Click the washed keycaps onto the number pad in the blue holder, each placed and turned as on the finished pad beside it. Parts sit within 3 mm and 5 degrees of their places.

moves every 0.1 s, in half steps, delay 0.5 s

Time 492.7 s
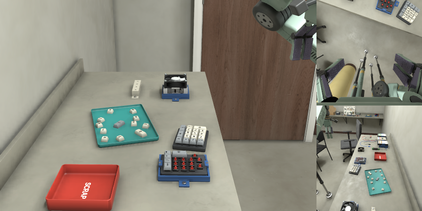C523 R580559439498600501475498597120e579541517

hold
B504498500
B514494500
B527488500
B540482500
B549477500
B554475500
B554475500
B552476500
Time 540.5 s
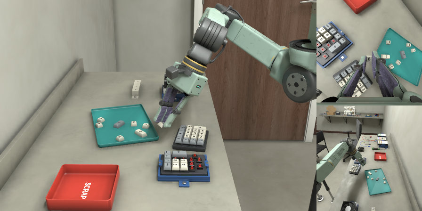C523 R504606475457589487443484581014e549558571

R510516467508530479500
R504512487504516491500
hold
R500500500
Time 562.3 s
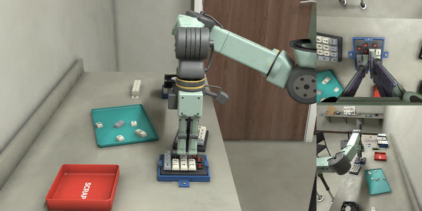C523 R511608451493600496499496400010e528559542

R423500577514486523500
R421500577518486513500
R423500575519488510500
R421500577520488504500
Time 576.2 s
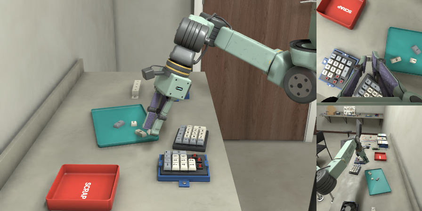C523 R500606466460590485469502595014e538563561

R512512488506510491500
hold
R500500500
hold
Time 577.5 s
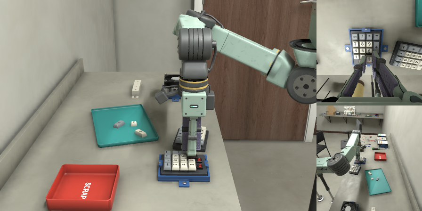C523 R517611450500600500504500600014e527559540

hold
hold
R500500500500500500482
hold
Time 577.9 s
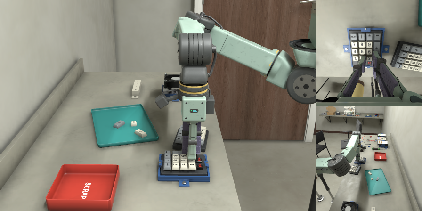C523 R517613450500600500504500600018e527560540

hold
hold
hold
hold
R500506500
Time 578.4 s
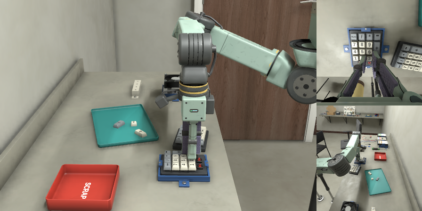C523 R517613450500600500504500600008e527560540

R500514500
R500518500
R500524500
R500526500
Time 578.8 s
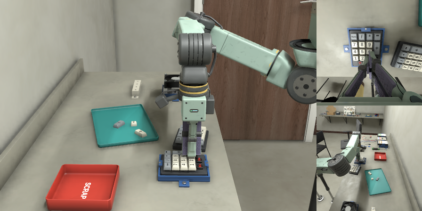C523 R517613450500600500504500600000e527560540

R498526500
hold
hold
R498500502
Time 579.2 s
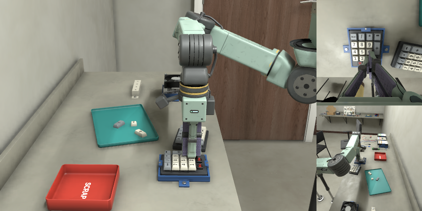C523 R517613450499600500504500600000e527560540

R495476505498498500516
R486464520495484507500
R479466535492468519500
R469482549489450537500e530520579
R465488557488436553500e543534597
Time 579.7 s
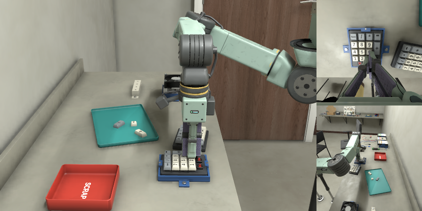C523 R517613450500600500504500600000e527560540

R465492557497428558500
R466496555512424555500
R462498554527424544500
R459500556539424532500
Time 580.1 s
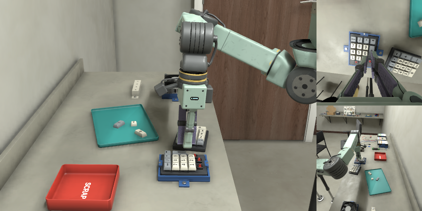C523 R513607457486599494481504598017e531560550

R460500554545426522500
R458502551548428517500
R456502553549428511500
R456504553550424503500
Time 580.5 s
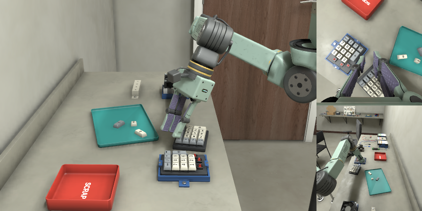C523 R505606470456588483434481573022e542567568

R456512551548422482500e494504497
R455520549545422464500e471502472
R459528537535430452500e455508459
R469532527523438449500
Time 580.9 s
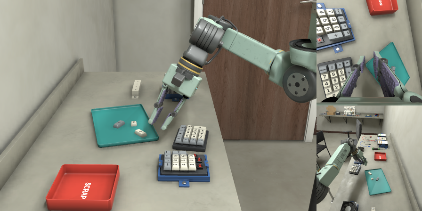C523 R496606481453587488413455518022e548568574

R481530515513454460500
R491522506508468477500e478498474
R500512502504484491500e494490489
R500504500
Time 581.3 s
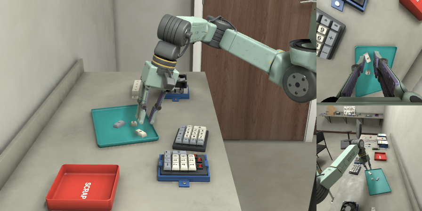C523 R487610491479598496412479458022e544569570

hold
R500500500500500502500
hold
hold
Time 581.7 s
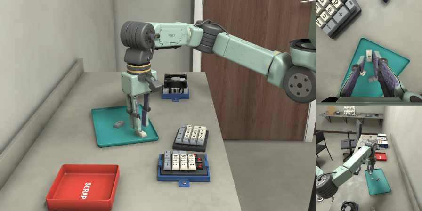C523 R485615493501600500423500436022e538570564

hold
R500510500
R500520498
R500520498
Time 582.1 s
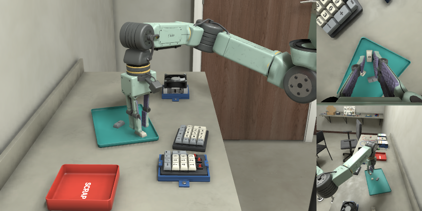C523 R485615493500600500423500436022e538570564

R500512500
R500506500
hold
hold
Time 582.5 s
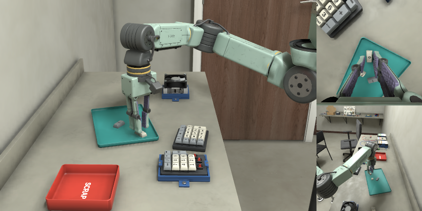C523 R485617493500600500423500436022e538571565

R500500500500500500488
hold
hold
hold
